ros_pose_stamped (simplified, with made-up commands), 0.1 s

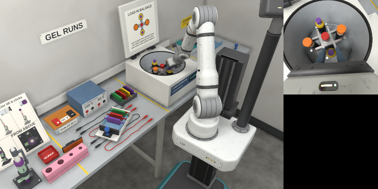R -288 -426 181, -23 -54 -81, -92 39 0, 33. Base. Camera 961 316 1117, -61 -48 -63, -62 78 0
pose: {position: {x: -0.2878, y: -0.4260, z: 0.1807}, orientation: {x: 0.524, y: -0.793, z: 0.170, w: 0.260}}
gripper: {position: 0.0333}
base: {forward: 0.0000, left: 0.0000, turn_left: 0.000}

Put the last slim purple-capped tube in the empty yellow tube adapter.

pose: {position: {x: -0.2880, y: -0.4260, z: 0.1875}, orientation: {x: 0.524, y: -0.793, z: 0.170, w: 0.260}}
base: {forward: 0.0002, left: 0.0000, turn_left: 0.000}
